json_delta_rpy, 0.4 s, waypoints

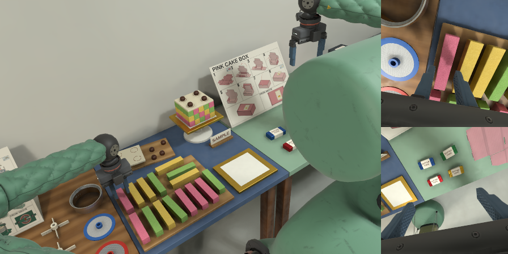R 791 -460 1141, 0 0 -100, 0 -100 0, 110. L 750 326 853, -1 1 -100, 20 -98 -1, 34. Camera -81 269 1642, 79 -22 -58, -35 -93 -12

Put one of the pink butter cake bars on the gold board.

{"right": {"position": {"x": -0.1, "y": -2.8, "z": 0.2}, "rotation": {"roll": -0.1, "pitch": -0.1, "yaw": -0.1}}, "left": {"position": {"x": 1.4, "y": -0.7, "z": -10.0}, "rotation": {"roll": -0.1, "pitch": -0.3, "yaw": -0.1}}}
